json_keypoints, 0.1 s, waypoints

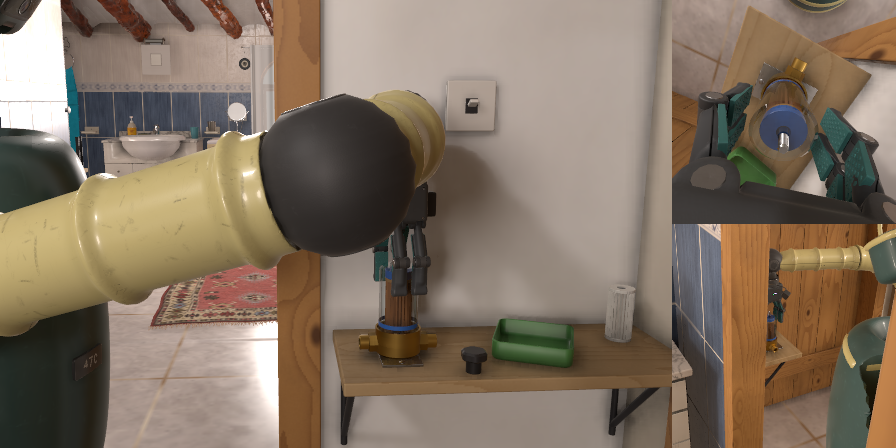R 564 241 938, 0 -1 -100, -43 90 -1, 74. Camera 665 -703 1194, -20 96 -18, 98 20 0
{"arm": {"points": [564.5, 242.1, 1058.5, 584.6, 198.3, 938.9, 544.3, 283.7, 938.1]}}

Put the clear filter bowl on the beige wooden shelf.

{"arm": {"points": [564.5, 242.0, 1058.6, 572.4, 224.1, 938.8, 556.5, 257.9, 938.5]}}
